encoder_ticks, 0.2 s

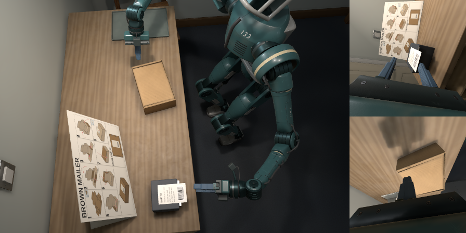R joints 95 40 -90 88 102 -71 -29, 546 -129 997, 15 37 -92, -96 26 -6, 0. L joints -1 50 32 82 107 -58 30, 502 540 986, 90 -38 -21, -20 7 -98, 59. Torso joints 372. Base. Camera 647 688 2083, -13 -39 -91, -94 33 0
3130,2507,1021,3049,3209,1242,1715,0,2035,2616,2410,2982,3264,1389,2393,59,372,0,0,2048

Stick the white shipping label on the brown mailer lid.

3130,2507,1021,3050,3209,1242,1716,2,2071,2601,2383,2913,3267,1380,2328,59,372,0,0,2048
